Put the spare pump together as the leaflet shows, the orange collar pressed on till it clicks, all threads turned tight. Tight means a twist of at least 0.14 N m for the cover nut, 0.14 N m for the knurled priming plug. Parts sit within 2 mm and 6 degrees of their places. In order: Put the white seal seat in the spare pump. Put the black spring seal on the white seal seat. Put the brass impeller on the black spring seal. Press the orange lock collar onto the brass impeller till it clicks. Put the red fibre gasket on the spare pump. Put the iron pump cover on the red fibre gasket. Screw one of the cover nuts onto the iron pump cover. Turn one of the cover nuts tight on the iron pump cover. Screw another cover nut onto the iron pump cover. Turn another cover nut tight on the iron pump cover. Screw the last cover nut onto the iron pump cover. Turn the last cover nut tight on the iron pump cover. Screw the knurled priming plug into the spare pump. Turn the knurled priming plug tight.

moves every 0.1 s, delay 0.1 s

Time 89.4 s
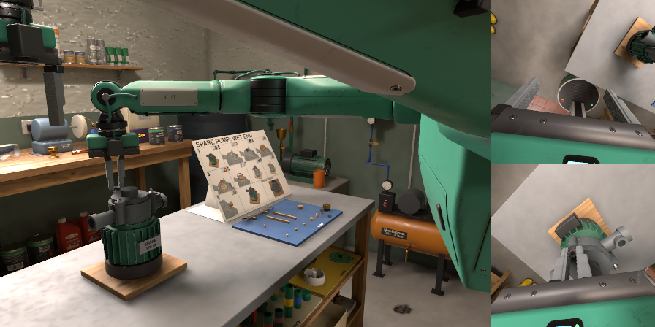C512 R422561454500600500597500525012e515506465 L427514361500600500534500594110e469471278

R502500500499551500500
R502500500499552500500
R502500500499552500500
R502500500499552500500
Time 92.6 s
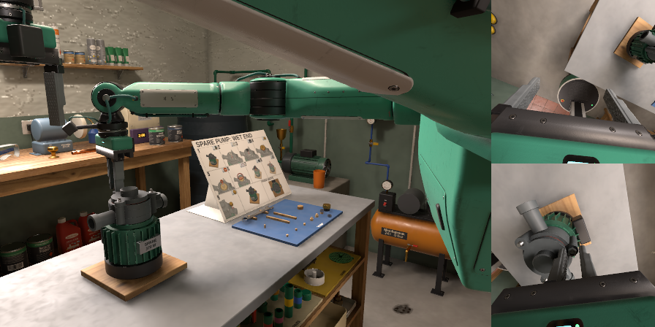C512 R422561454500600500420500561021e515507465 L427514362500600500534500594110e469471278

R502498500500447501500
R502499501501447500500
R502499500501447500500
R502499499500447501500
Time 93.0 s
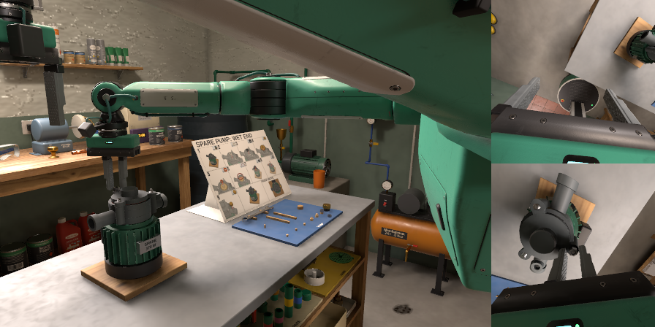C512 R422561454500600501401500485021e515507465 L427514362500600500534500594110e469471278

R502498500500447501500
R502498500501448500500
R501499500501447500500
R501499500500447501500
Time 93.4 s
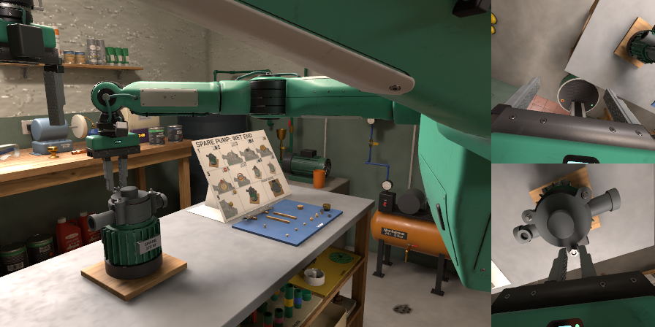C512 R422561454500600501451501413021e515506465 L427514362500600500534500594110e469471278

R502499500500447501500
R502499500500447501500
R502499500501447500500
R502498500501446500500
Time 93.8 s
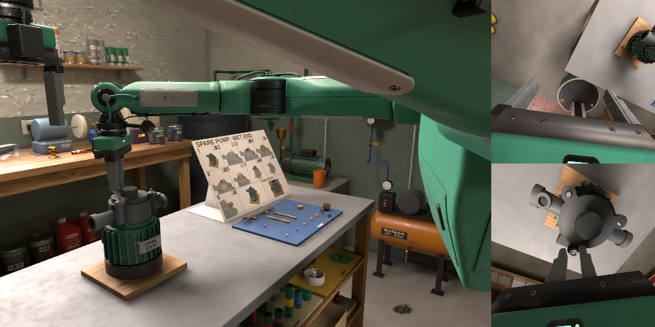C512 R422561454500600500519500402021e515506465 L427514362500600500534500594110e469471278

R502498499500447501500
R502499500500447501500
R502500500500448500500
R502499500501447500500
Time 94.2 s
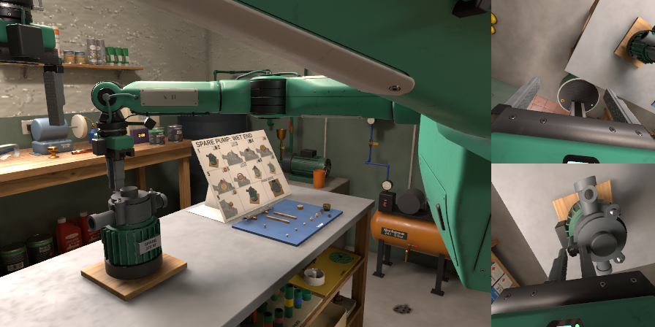C512 R422561454500600500584500446021e516506466 L427514362500600500534500594110e469471278

R502499500501447500500
R501499500500447500500
R501499499500447500500
R502499500500447501500
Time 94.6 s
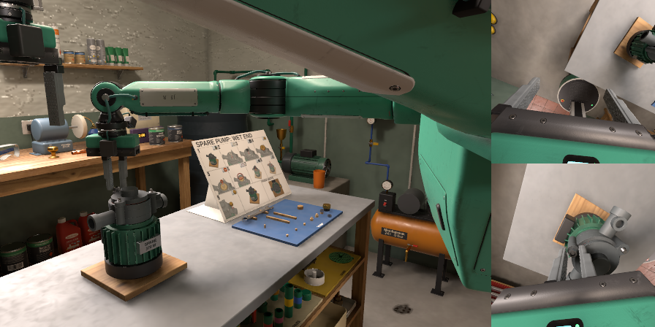C512 R422561454500600500597500523021e515506465 L427514362500600500534500594110e469471278

R502499500501447501500
R502499500501451500500
R502498500500469500500
R502499500500489500479
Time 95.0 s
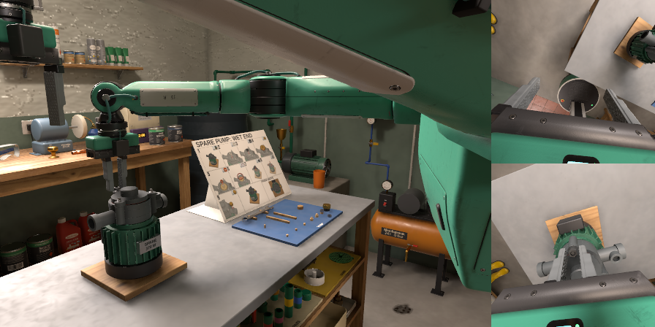C512 R422561454500600500556500583021e515506465 L427514362500600500534500594110e469471278

R502499500500501500500
R502499500500507500500
R502499500500523500500
R502499500500540500500
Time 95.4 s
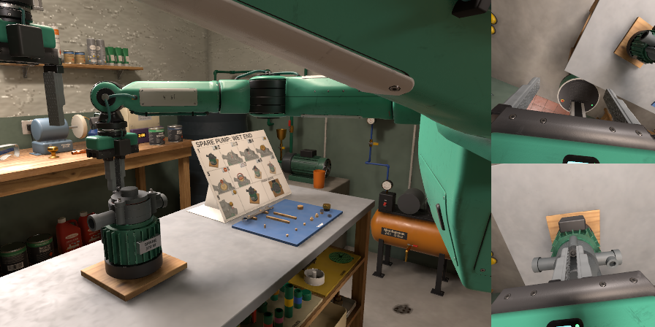C512 R422561454500600500566500575012e515506465 L427514362500600500534500594110e469471278

R502499500499550500500
R502499500499552500500
R502499500499552500500
R502499500499554500500
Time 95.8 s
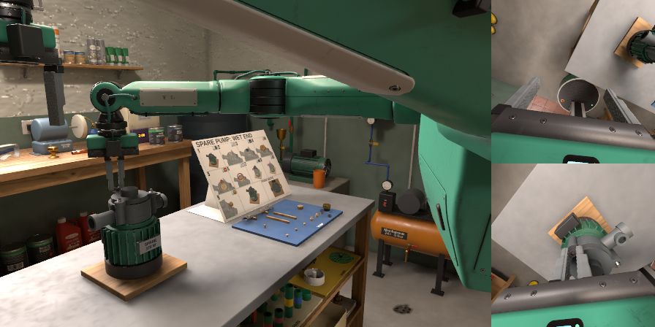C512 R422561454500600501598500518012e515506465 L427514362500600500534500594110e469471278

R502499500499553500500
R502499500499552500500
R502499500499553500500
R502499500500554500500
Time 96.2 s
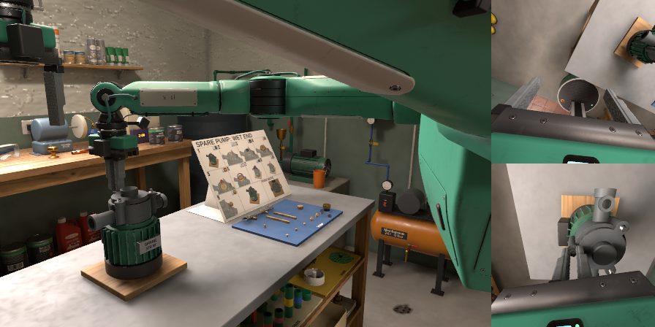C512 R422561454500600500575500434012e515506465 L427514362500600500534500594110e469471278

R502499500500553500500
R502499500499553500500
R502499501499553500500
R502499501499552500500
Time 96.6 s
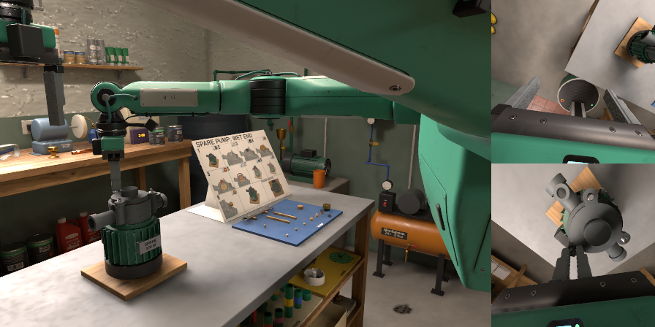C512 R422561454500600500514500401012e516506466 L427514362500600500534500594110e469471278

R502499501499553500500
R502499501499554499500
R502499501499553499500
R502499501500552500500
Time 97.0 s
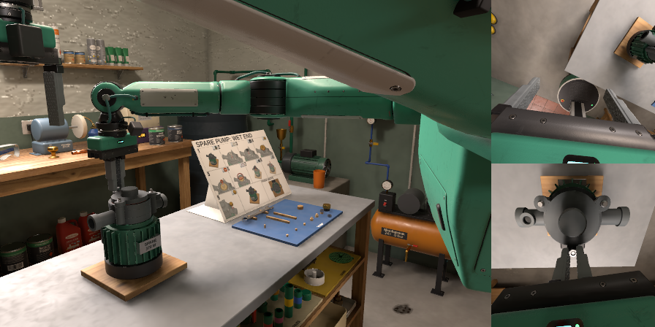C512 R422561454500600500438500422012e515507465 L427514361500600500534500594110e469471278

R502499501500553500500
R502499501500554500500
R502499501500553500500
R502499501499553500500
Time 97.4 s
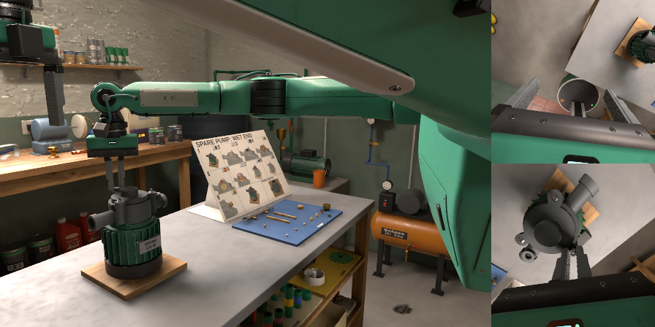C512 R422561454500600501401500490012e516507466 L427514361500600500534500594110e469471278

R502499501499553500500
R502499501499552499500
R502499501499553499500
R502499501499550500500
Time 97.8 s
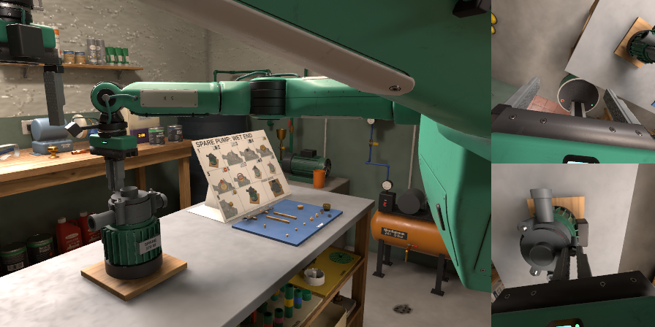C512 R422561454500600500423500564012e515507465 L427514361500600500534500594110e469471278

R502499501500531500500
R502499501500510500500
R502499501500502500500
hold
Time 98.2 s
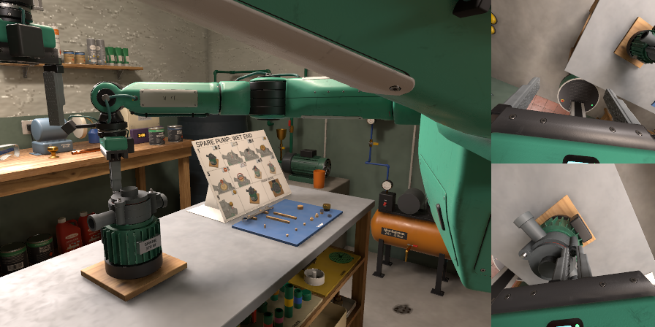C512 R422561454500600500453499588012e515507465 L427514361500600500534500594110e469471278

R502499501500499500510
R502499501500498500509
R502499501500493500500
R502499499500476500500
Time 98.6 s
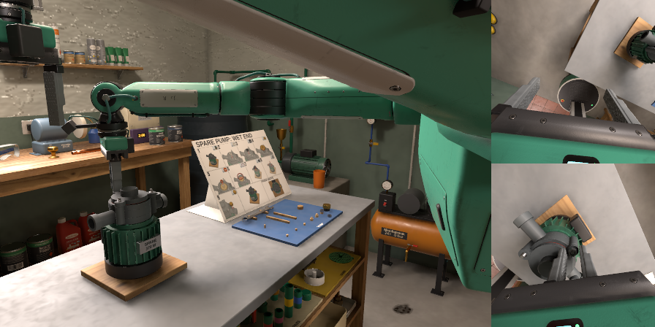C512 R422561454500600500451500587021e516507466 L427514362500600500534500594110e469471278

R502499499500460500500
R502499499501451500500
R502499500501448501500
R502499500500447501500
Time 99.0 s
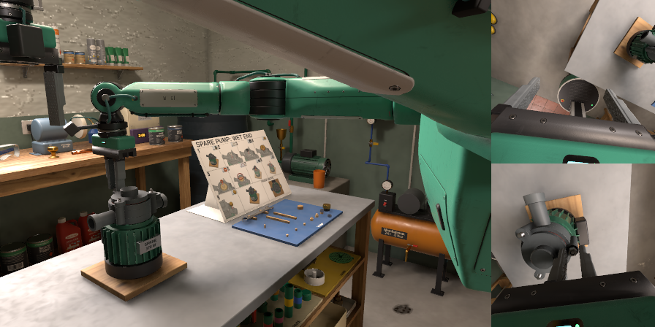C512 R422561454500600500410500543021e515507466 L427514362500600500534500594110e469471278

R502499500500448500500
R502499500501447500500
R502499500501446501500
R502499500500446501500
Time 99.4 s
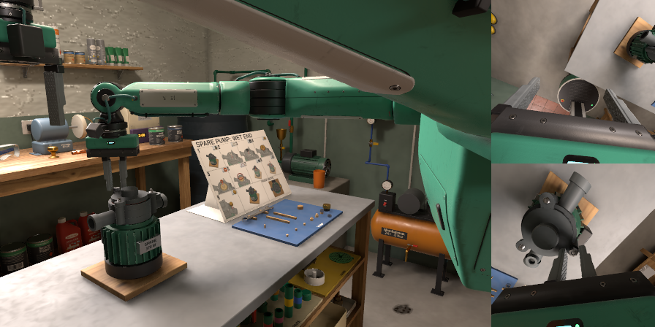C512 R422561454500600500406500465021e516507466 L427514362500600500534500594110e469471278

R502498500500447501500
R501498500501447501500
R501499500501447500500
R502499499501447500500
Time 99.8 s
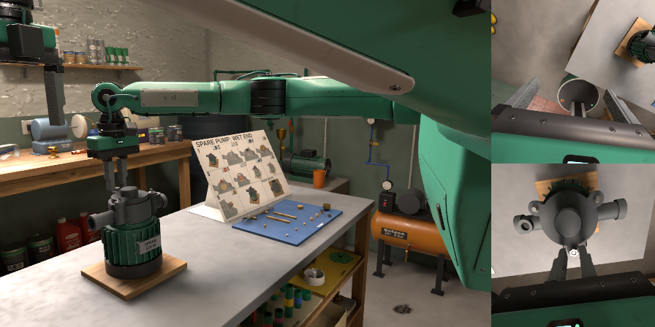C512 R422561454500600501460500408021e515506465 L427514362500600500534500594110e469471278

R502499499500446500500
R502499501500447501500
R502499500500447501500
R502499500501447500500
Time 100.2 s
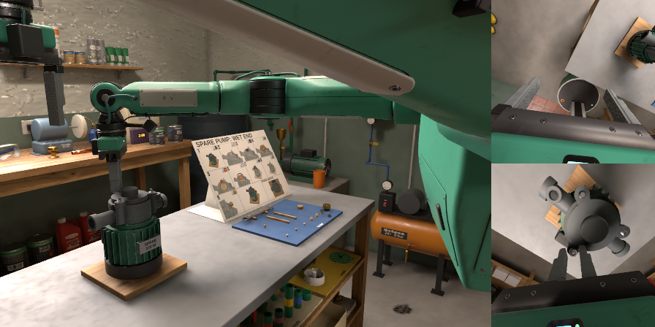C512 R422561454500600500539500408021e516506466 L427514362500600500534500594110e469471278

R502499500501447500500
R502499500500448500500
R502499500500448500500
R502499499500447501500
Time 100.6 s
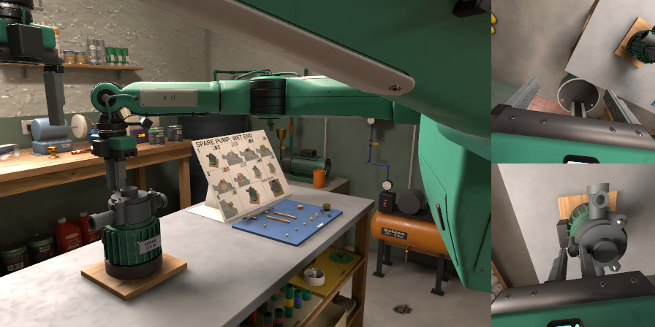C512 R422561454500600500596500473021e515506465 L427514362500600500534500594110e469471278

R502498500500447501500
R502499500501447500500
R502499500501447500500
R501499500500447500500
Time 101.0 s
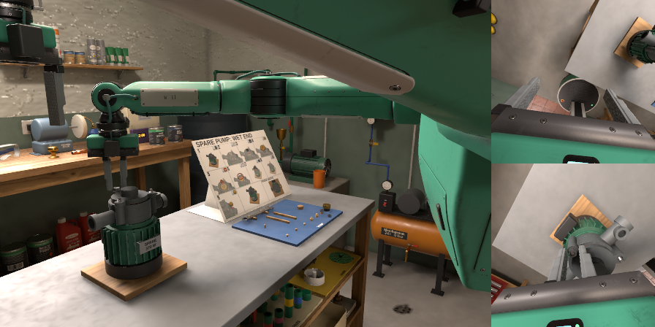C512 R422561454500600500586500551021e516506466 L427514362500600500534500594110e469471278

R502499500500450500500
R502499500500469501500
R502499500500490501479
R502499500500501500500
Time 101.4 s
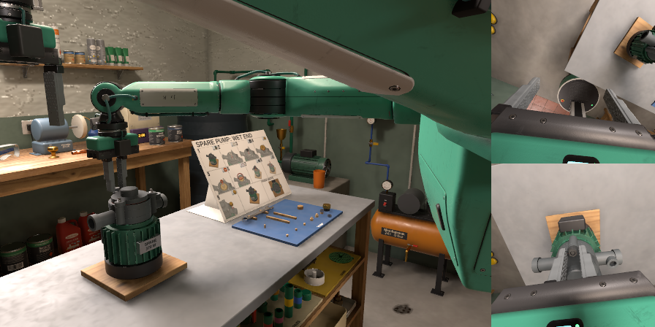C512 R422561454499600500553500585019e516506466 L427514362500600500534500594110e469471278

R502499500501507499500
R502499500500523500500
R502499500500540500500
R502499501500549500500
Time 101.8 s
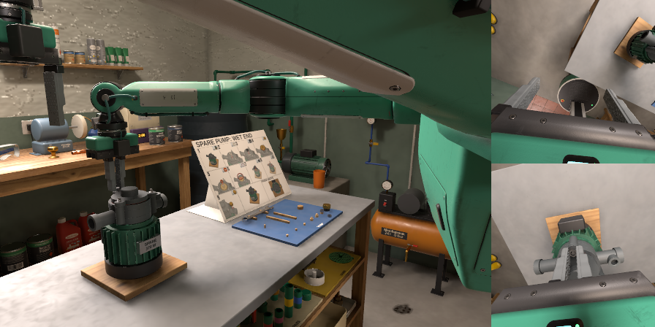C512 R422561454500600500572500570012e515506465 L427514362500600500534500594110e469471278

R502499500499553500500
R502499500499553500500
R502499500499553500500
R502499500499553500500
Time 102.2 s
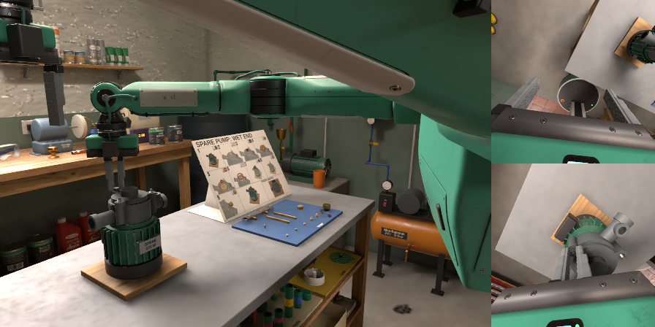C512 R422561454500600501600500498012e515506465 L427514362500600500534500594110e469471278

R502499500499553500500
R502499500499553500500
R502499500499553500500
R502499501499553500500
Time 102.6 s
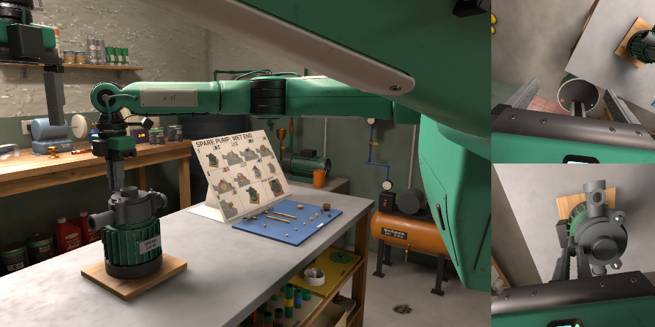C512 R422561454500600501568501426012e516506466 L427514362500600500534500594110e469471278

R502499501499553500500
R502499501499553500500
R502499501499553499500
R502499501499552499500
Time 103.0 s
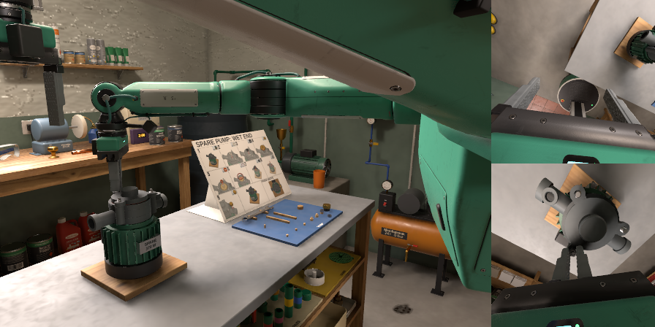C512 R422561454500600500494500400012e515507465 L427514361500600500534500594110e469471278

R502499501500553500500
R502499501500553500500
R502499501499553500500
R502499501499553500500
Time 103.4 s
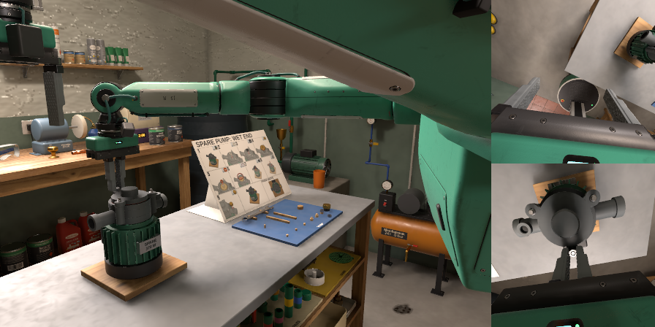C512 R422561454500600500424500435012e516507466 L427514361500600500534500594110e469471278

R502499501500553500500
R502499501500553500500
R502499501499553500500
R502499501499554500500
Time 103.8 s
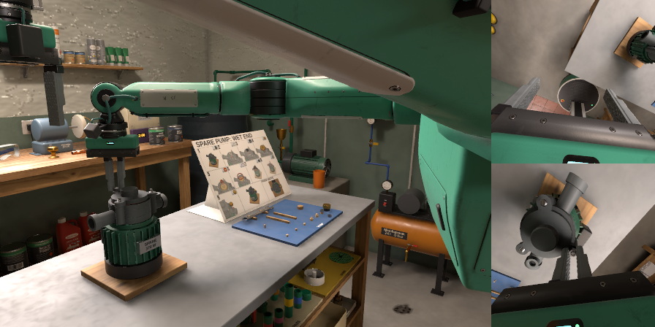C512 R422562454500600500401500510012e516507466 L427514361500600500534500594110e469471278

R502499501499553499500
R502499501499554499500
R502499501500550499500
R502499501500531500500
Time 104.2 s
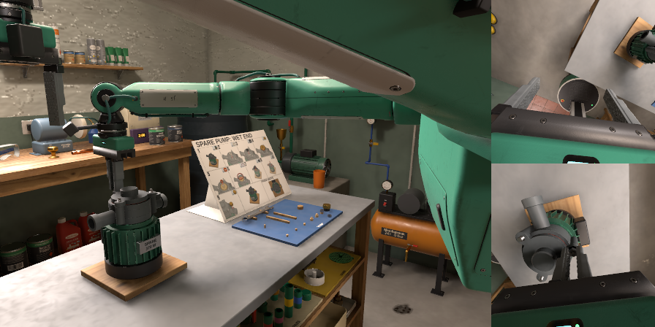C512 R422562454500600500445500584012e515507465 L427514361500600500534500594110e469471278

hold
hold
R502499501500500500500
R502499501500500500510
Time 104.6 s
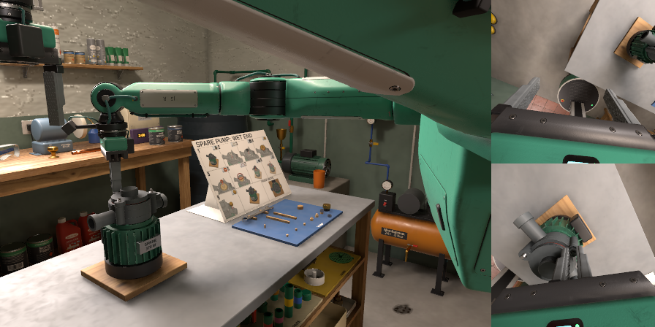C512 R422562454500600500453500588012e515507465 L427514361500600500534500594110e469471278

R502499501500498500509
R502499500500493500500
R502499499500477500500
R502499499500460500500
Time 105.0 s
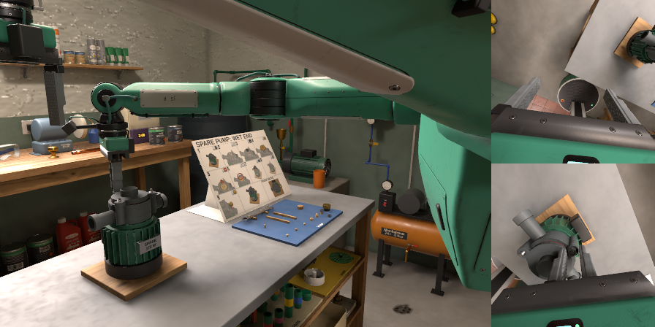C512 R422562454500600500440500580021e515507465 L427514362500600500534500594110e469471278

R502499500501450501500
R502499500501448501500
R502499500501447500500
R502499500500447500500
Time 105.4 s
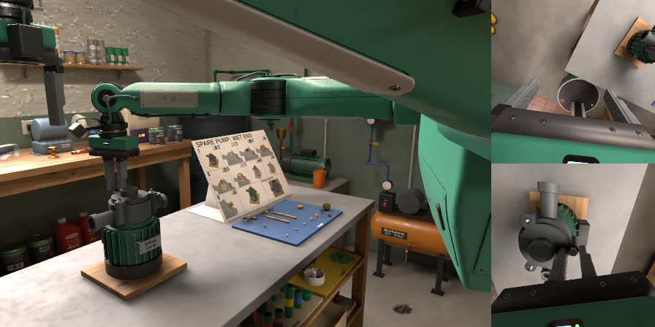C512 R422562454500600501401500516021e515507465 L427514362500600500534500594110e469471278

R502498500500446501500
R502498500501447501500
R502499500501447501500
R501499499500448500500
